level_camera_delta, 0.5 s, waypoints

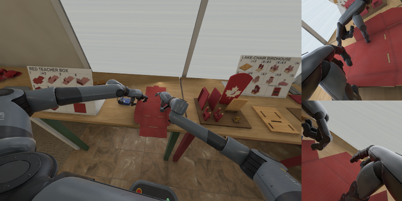R 62 525 503, -27 90 35, -21 -41 89, 62, tips 16 -7 123, 28 99 125, 6 44 75, -13 40 67. L -78 522 484, 14 99 7, -90 15 -41, 28, tips 17 -16 107, 27 -78 108, 6 -44 75, -13 -40 67. Base. Head 11 46. Camera 564, 0 72 70, 100 0 0

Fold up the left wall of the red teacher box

R499507501501501502499t505500501i499500500m500500500r500500500 L548489504491464478499t501500499i501500500m500500499r500500499 B500500499
